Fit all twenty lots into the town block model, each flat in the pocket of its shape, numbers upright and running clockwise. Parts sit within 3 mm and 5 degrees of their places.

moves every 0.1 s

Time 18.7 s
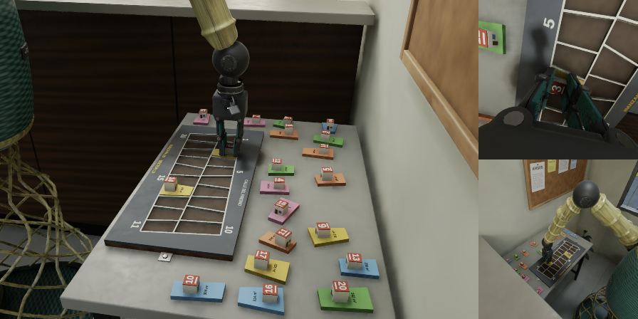C530 R498624486500600501401500516025e445460486

hold
hold
hold
hold
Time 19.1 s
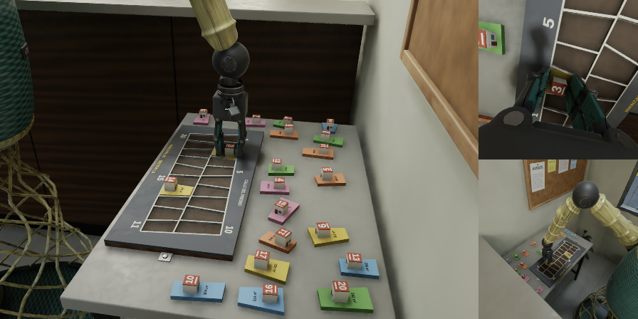C530 R498625486500600500401500516040e445460487

hold
R500494500
R500486500
R500476500
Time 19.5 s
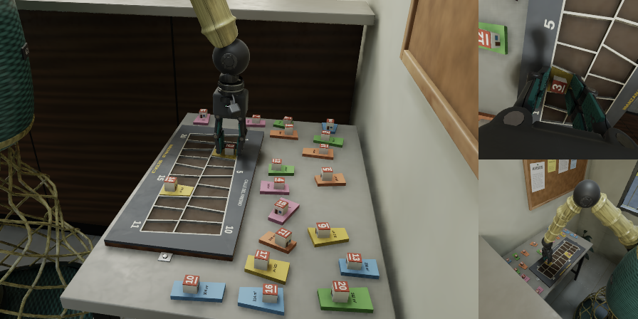C530 R498622486500600500401500516040e443458487

R503472501
R516479502
R531490504e506506501
R546498505e519515493
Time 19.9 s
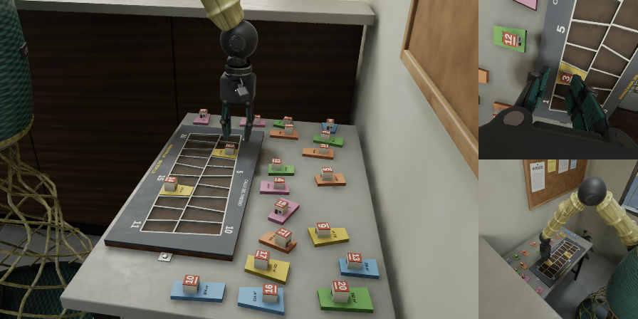C530 R505613487500600500401500516040e440455487

R556501505499501500500e525523493
R559502506
R559502507500501500500
R560503507
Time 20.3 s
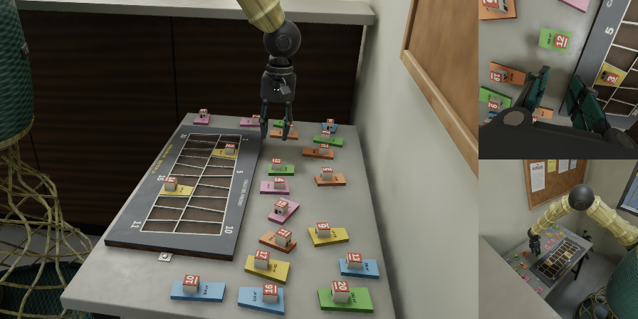C530 R530613490499600500402499518040e451467486

R560503506500501499500
R557503506500502499500
R552502506
R536502505
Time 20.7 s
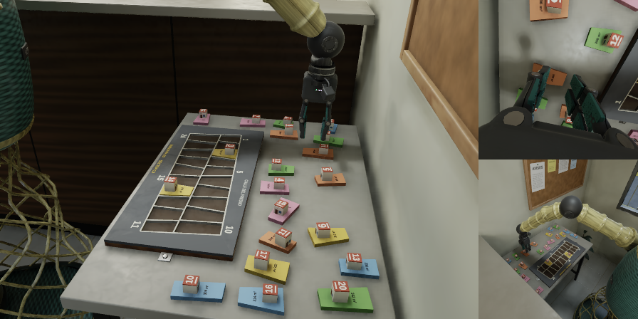C530 R555614493499600499402499519040e462483485

R520501502
R507500501
hold
hold
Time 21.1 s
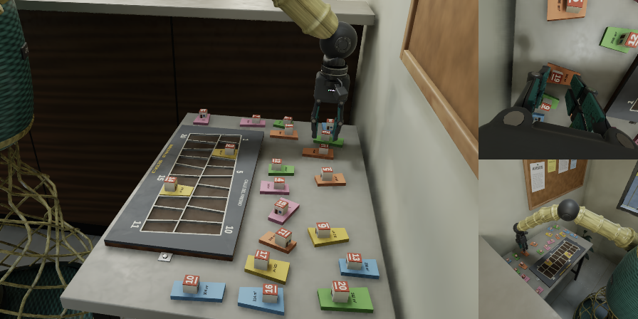C530 R560615494499600500402499520040e464487484

R500500500
R500500500
R501502500
R501506501500501499500
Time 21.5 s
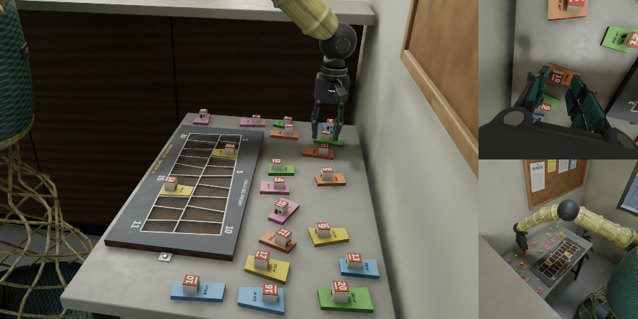C530 R561615494500600500402500520040e464488484

R501513501
R501519501
R501521500
R500519500
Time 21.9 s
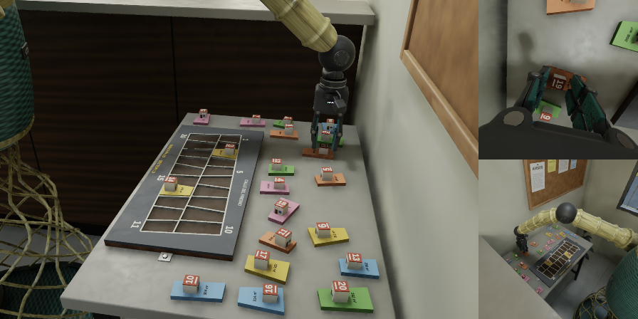C530 R561624494500600500402500520040e466493485

R499514500
R499507500
R500503500
hold
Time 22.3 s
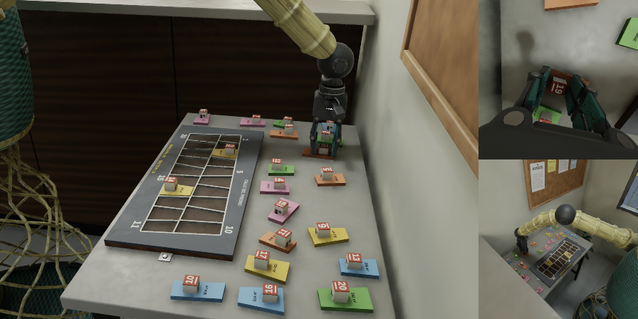C530 R561627494500600500402500520040e467495485

hold
R499499500500500500460
hold
R500500500
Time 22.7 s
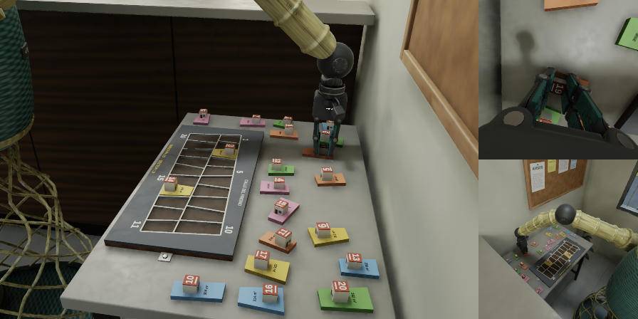C530 R561627494500600500402500520023e467495485

hold
hold
hold
R499495501
R498487501500499500500
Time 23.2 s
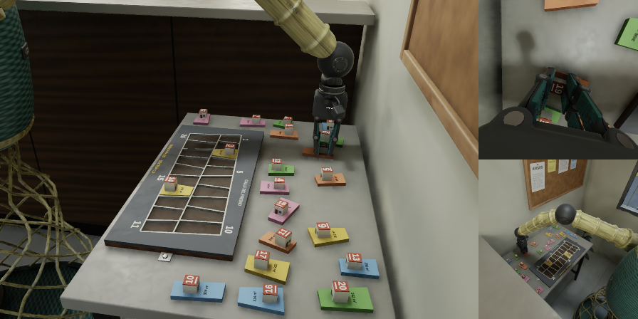C530 R561625494500600500402500520023e467495485

R493475501500493500500
R485468501500484500500
R473473502500473501500
R465483503500464501500
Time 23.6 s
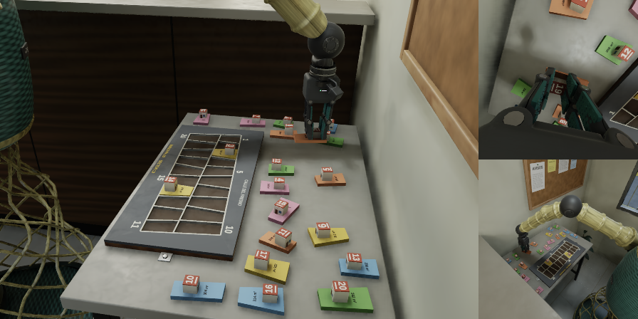C530 R552614494501600500401501489023e462482483

R461492504501459501500
R459497504501457501500
R458499503500457501500e493475477
R459500503500458501500
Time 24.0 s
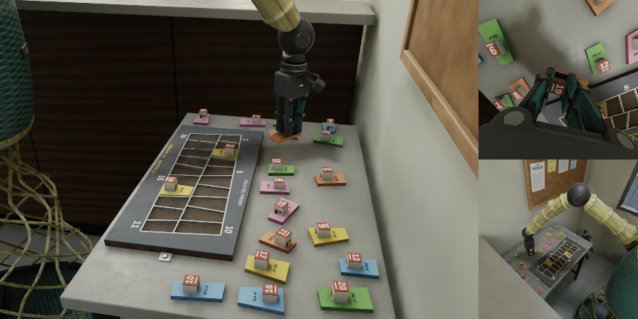C530 R534613496501600500428500431023e457468475

R459500504500458501500
R459499504500458501500
R459499504500458501500
R459499503500457501500
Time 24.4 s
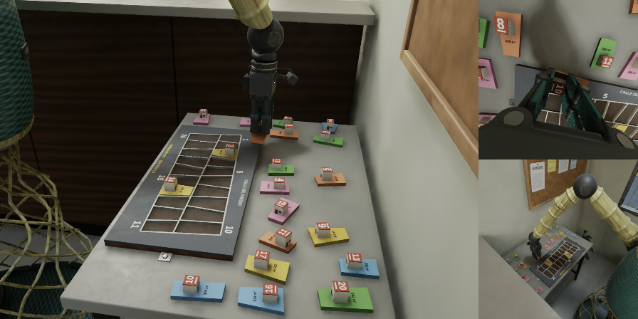C530 R516613497501600500485500401023e454460466

R460499503501457501500
R460500503501458501500
R459500504500458501500e496490481
R459499504500458500500e496491483
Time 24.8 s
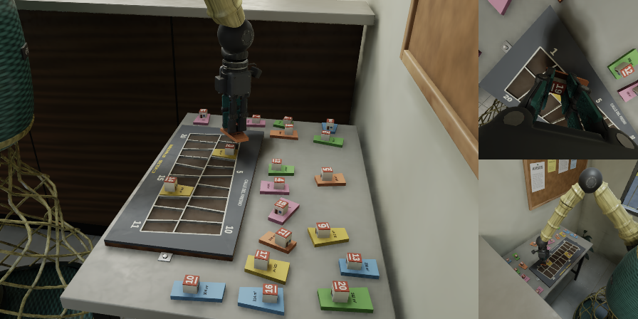C530 R498613499500600500548500412023e452454458

R459499504500458500500
R459500504500458501500
R460502503500459501500
R463505503501461501500
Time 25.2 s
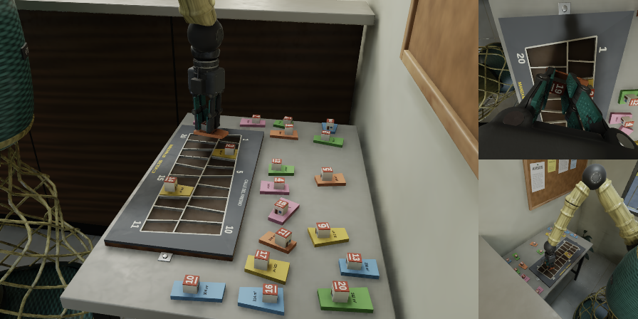C530 R480614500500600500591500459023e449451454

R470512503500469501500
R480519502500480500500
R490517501500490500500
R497511501
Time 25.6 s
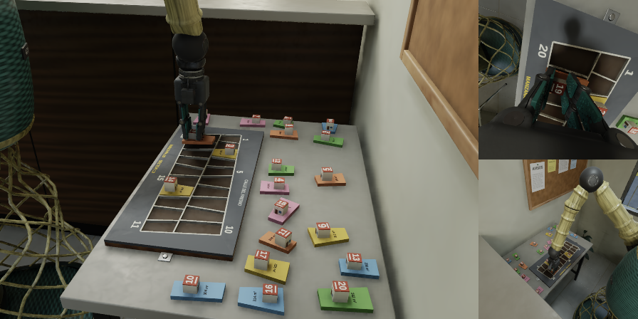C530 R473621501500600500599500484023e451453457

hold
R500501499
hold
hold
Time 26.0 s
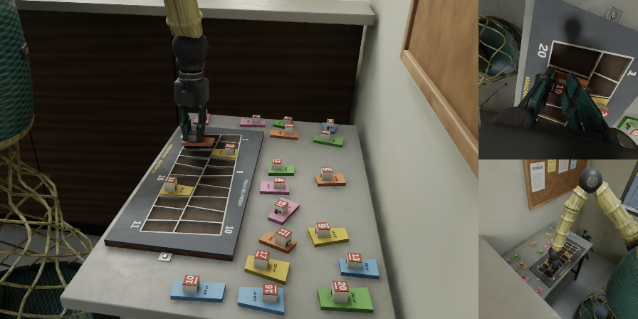C530 R473621501500600500599500484023e451454458

R502501501
R503504501
R503506500
R501507500
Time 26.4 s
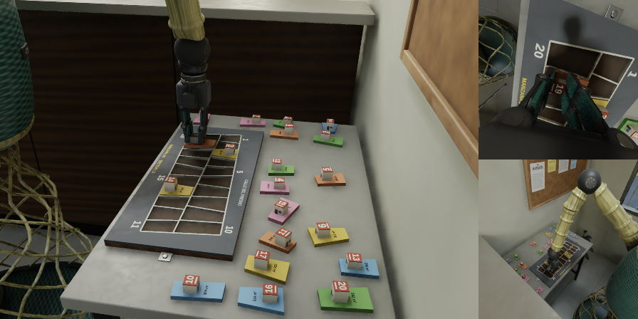C530 R474623501500600500599500484023e452455459

R499506500
R499505500
hold
hold
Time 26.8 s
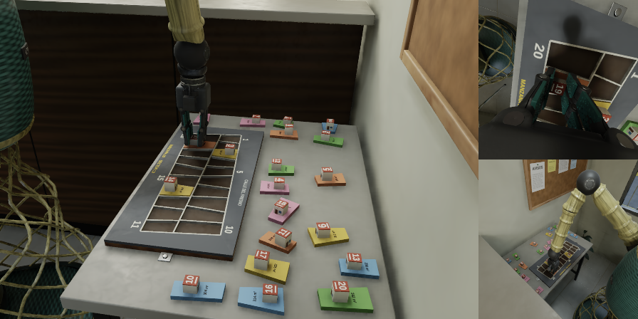C530 R474625501500600500599500484023e453456460

hold
R500500501500499500517
hold
hold
R500500500
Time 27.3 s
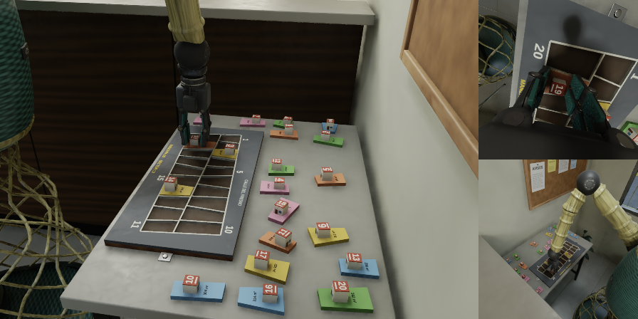C530 R474625501500600500599500485040e453457460

hold
hold
R500494500
R500487500
R500477500
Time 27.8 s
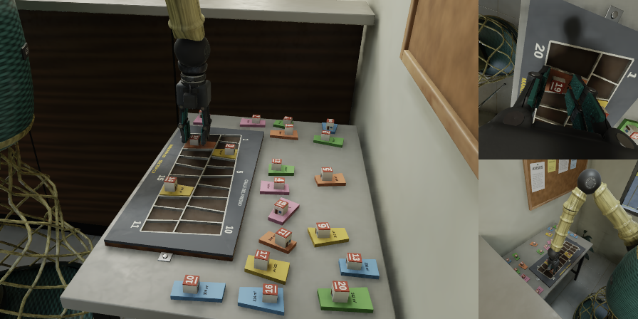C530 R474622501500600500599500485040e452455458

R503472502500501500500e494486475
R515479508e501496478
R528490516500502501500e509509488
R541498524500503501500e517519496
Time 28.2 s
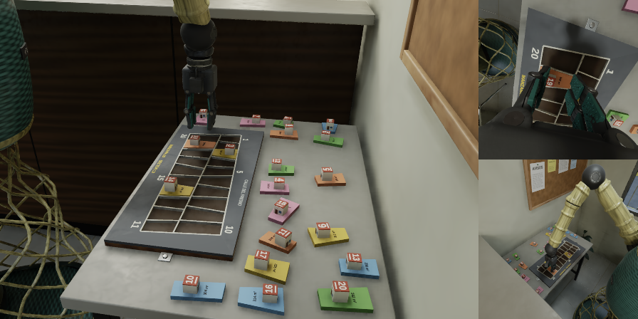C530 R478614503500600500599500484040e452453450

R549501529500503500500e521525501
R552502530500503500500
R553502530500503499500
R553502530500503499500
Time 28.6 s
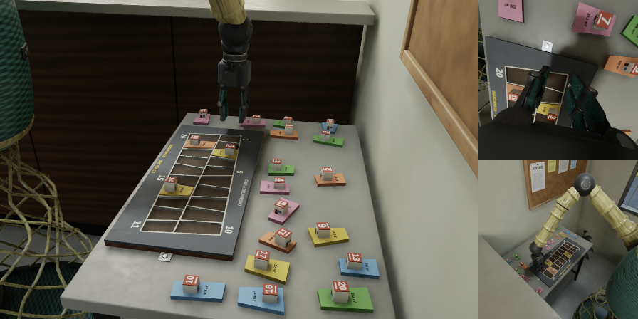C530 R502614517499600500598501478040e461465452

R552502531500503499500
R553502531501504499500
R553502530501503499500e517536516
R551502529500503499500e515537518
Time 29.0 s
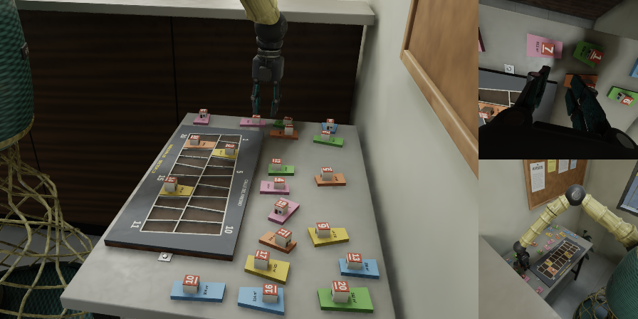C530 R526614531499600500596501474040e469480459

R546503527500503499500e512536520
R532502520
R517501511500501499500
R507500504
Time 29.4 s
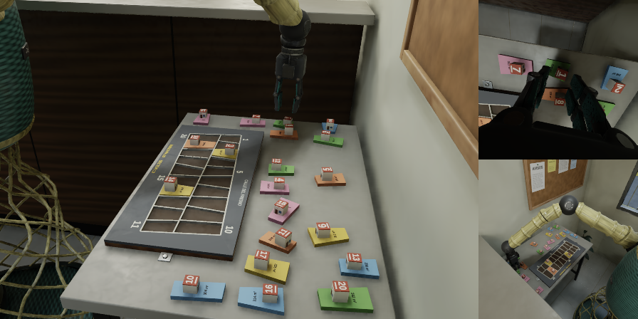C530 R540615539498600499596501471040e473492466

R502499501
hold
hold
R500503501500501499500
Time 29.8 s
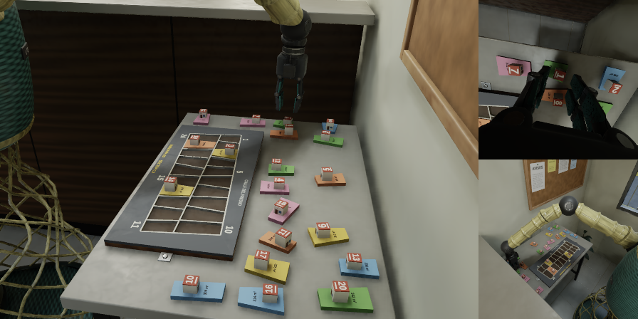C530 R541615540499600500596501471040e473492466

R501506503500503499500
R501513503500503500500
R501519503500502500500
R500522502
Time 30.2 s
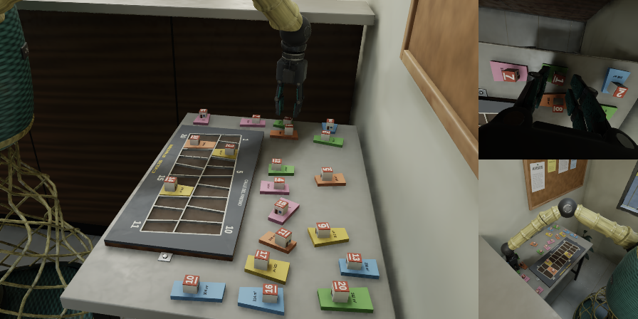C530 R541620541500600500594500467040e473496468

R500519501
R500513500
R500508499
hold
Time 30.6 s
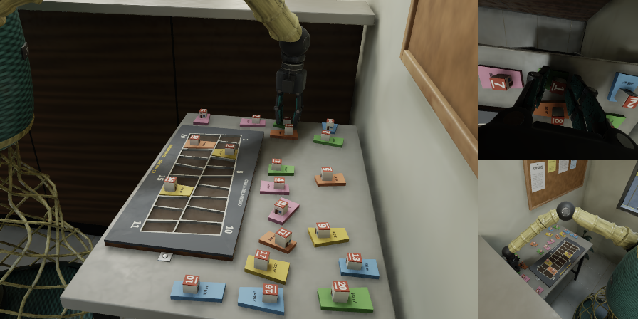C530 R541627541500600500594500467040e474500470

hold
R499499500500500500460
R499500500
hold
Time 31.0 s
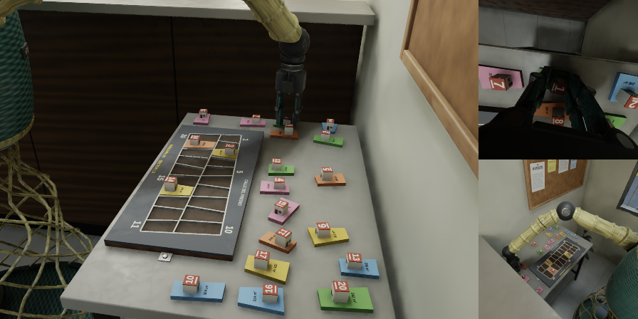C530 R541627541500600500594500467036e474500470

hold
hold
hold
R500494500
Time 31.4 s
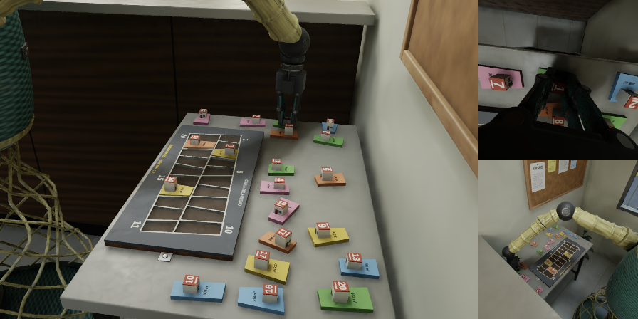C530 R541627541500600500594500467023e474500470

R499487499
R492476494500499500500
R481469487500498500500
R468472477500496500500e489458473
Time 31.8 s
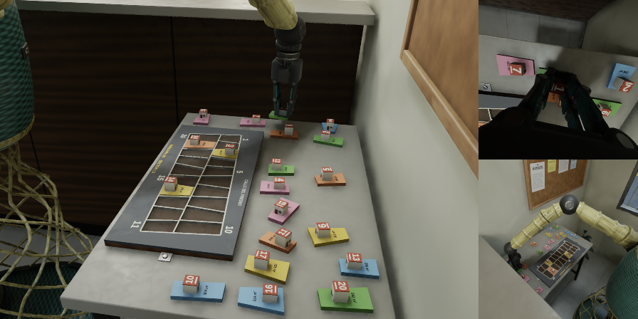C530 R536616537501600500595499469023e472490466

R456482469500494501500
R451492465500494501500
R450498464500494501500
R450502464500494501500
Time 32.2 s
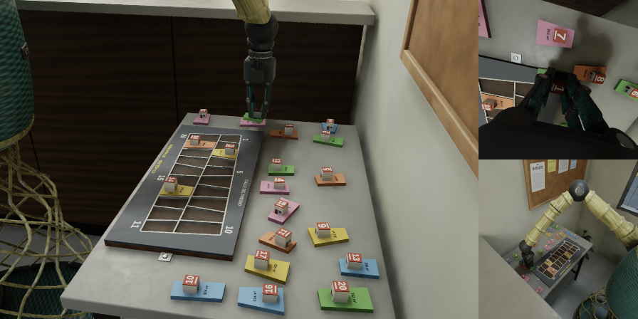C530 R517613523501600501597499477023e466472454

R453505466499494501500e489477480
R463513473499495501500e495489489
R475520482500497501500e500499498
R488518492
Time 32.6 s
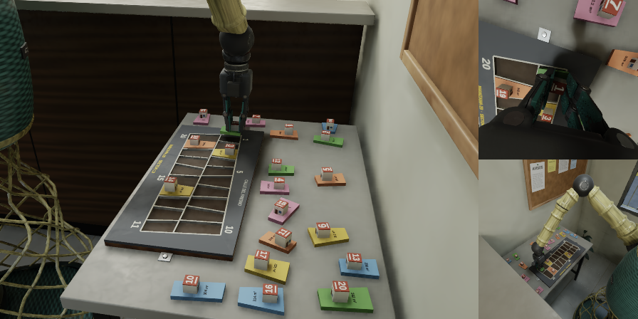C530 R500620510500600500599500484023e463466449

R496511498
R500504500
R500501500
hold
hold
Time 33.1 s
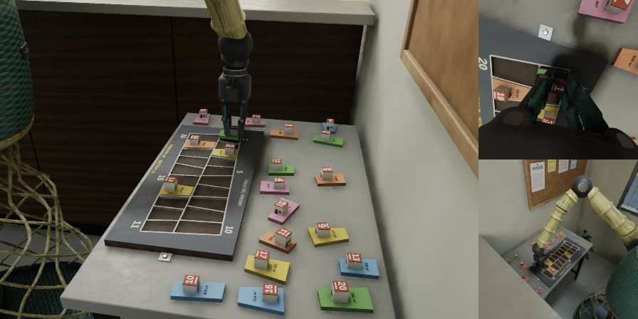C530 R500622510500600500599500484023e463467450

R500502500
R501504500500499500500
R501506500
R500506500
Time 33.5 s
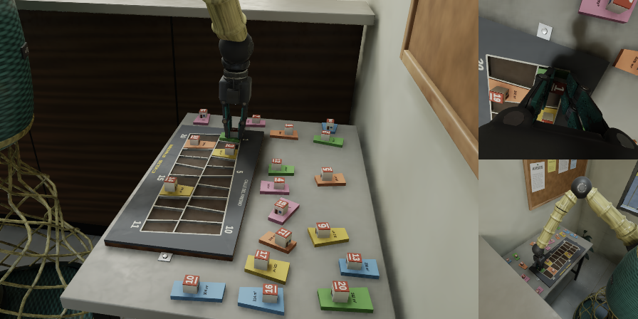C530 R501624510500600500599500485023e464469450

R499506500
R499505500
hold
hold
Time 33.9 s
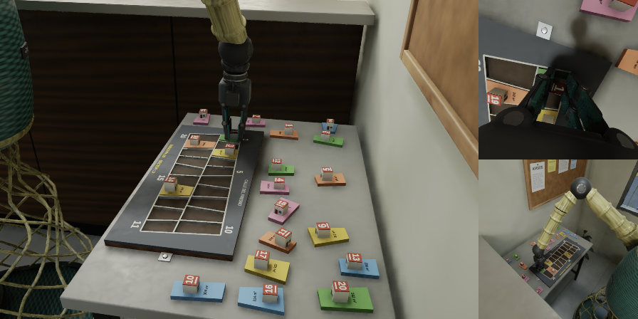C530 R500625510500600500599500485023e465469451

R500501500500500500517
hold
hold
hold
hold
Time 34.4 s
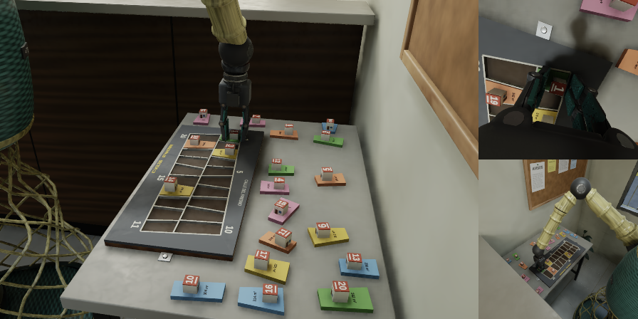C530 R500625510500600500599500485040e465470451

hold
R500494500
R500487501
R502477505
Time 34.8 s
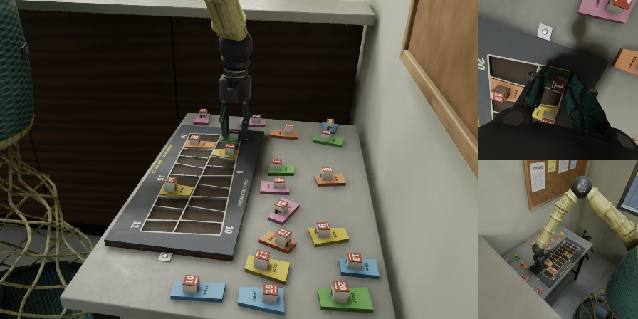C530 R501622510500600500599500485040e464468450

R505472511
R512478524500499500500
R518490535
R522498543500498500500
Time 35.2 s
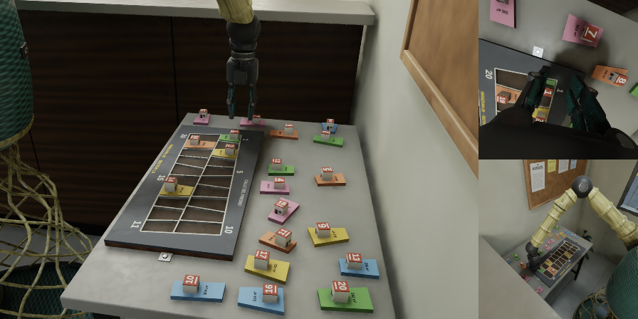C530 R507613522500600500599500486040e463467452

R522501545500498500500e510524524
R521503543500498500500e510526524
R520504539e508524524
R514503528
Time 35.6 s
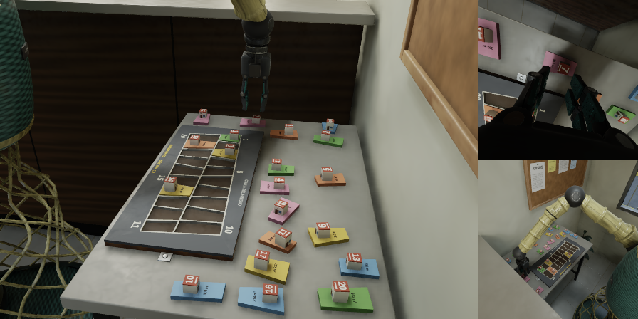C530 R516615540499600500599501488040e467478463

R507502516501499499500
R502500505
hold
R500499500500500500500
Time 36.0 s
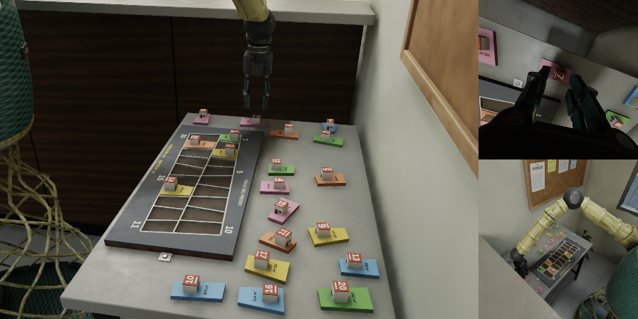C530 R517615543500600500599500489040e467480466

hold
R500500500
hold
hold
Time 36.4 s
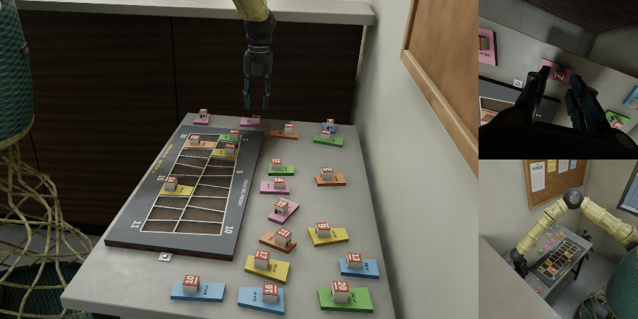C530 R517615543500600500599500489040e467480466

R500503501
R501506502500501500500
R501513501
R500519501
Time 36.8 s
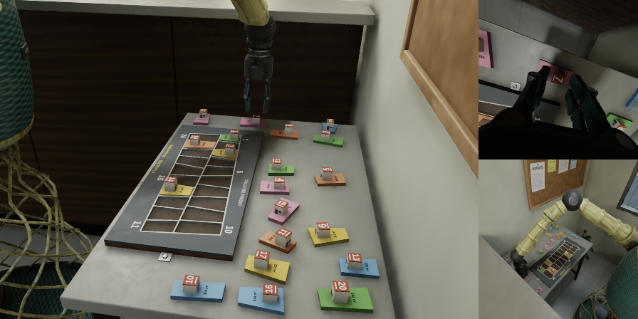C530 R517619543500600500599500488040e468482467

R499522501
R500520501
R500514500
R499508499
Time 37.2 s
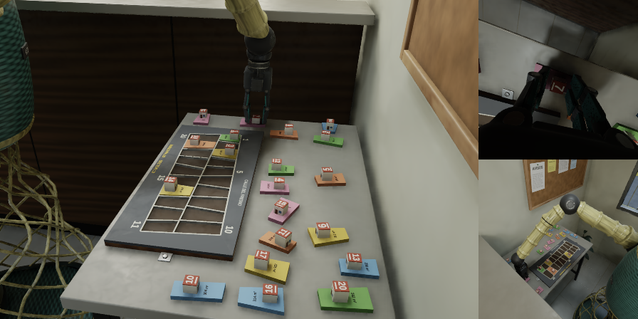C530 R517627543500600500599500489040e470487469

R500503499
hold
hold
R500499501500501500460
hold
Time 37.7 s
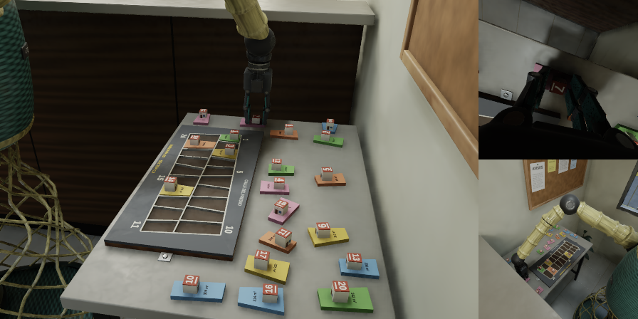C530 R517627543500600500599500488040e470488470

R500500500
hold
hold
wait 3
R500495500
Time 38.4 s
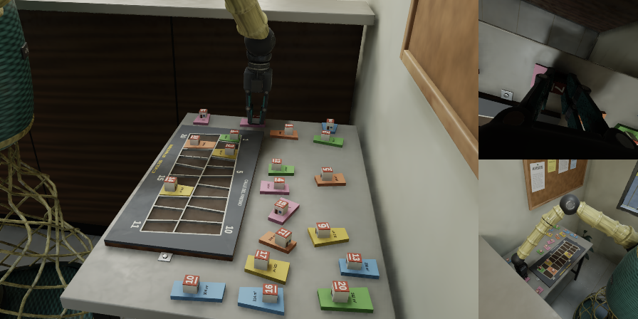C530 R517627543500600500599500488023e470488470

R499487498
R497476490
R494469479e493473477
R490472462e492469466
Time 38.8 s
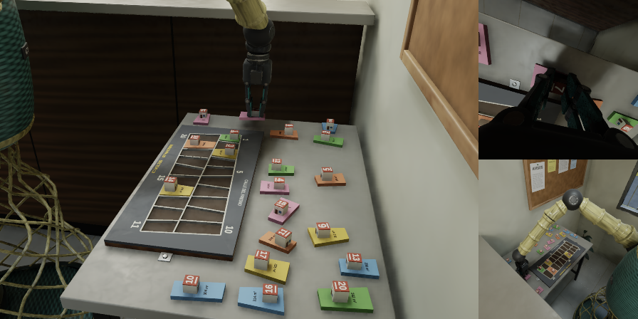C530 R516618539500600500599500488023e467479464

R486482449e492470461
R484492443e493475460
R484497442499501500500e493479461
R484500442
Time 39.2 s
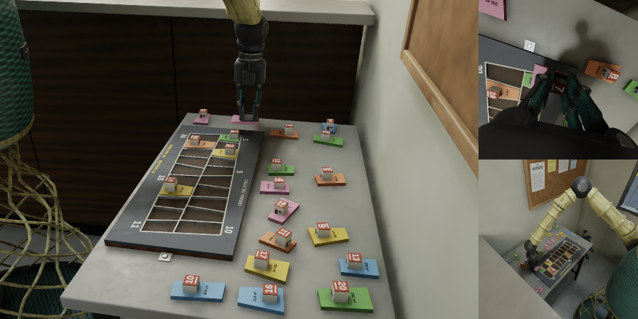C530 R510613515501600501599499487023e464468447

R484500441499501501500
R484500441
R484500442
R484499442499501500500
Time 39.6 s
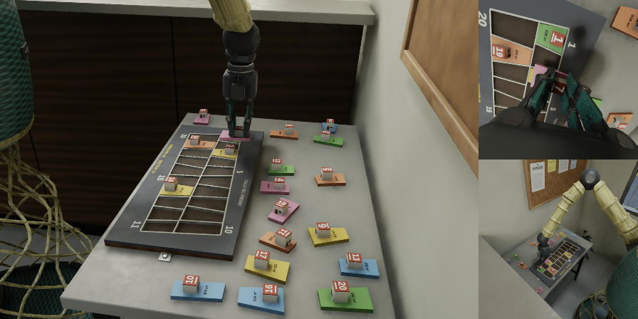C530 R504613492500600500599500486023e460460430

R484499442e487488461
R484499442e487491458
R484500441500501501500e485492460
R485502443e485493463
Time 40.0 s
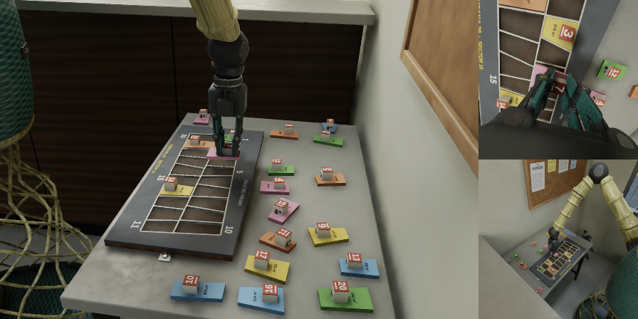C530 R496613462500600501599500485023e453455412

R485505446e488496467
R488513458e496502480
R492519472499501500500e504507493
R497517487e507508502
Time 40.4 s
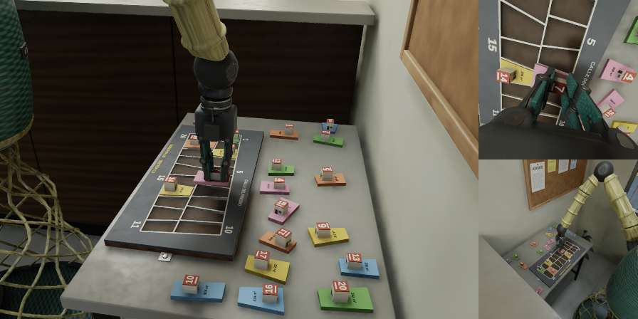C530 R491618444500600501599500484023e451456402

R500510497
R500504501
hold
hold
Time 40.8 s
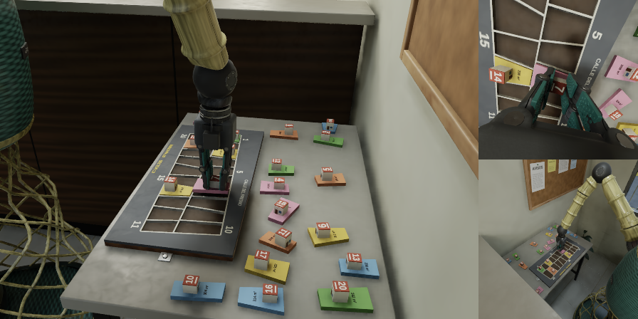C530 R491621443500600500599500483023e453457403

hold
R500502500500499500500
R499504499
R499506499
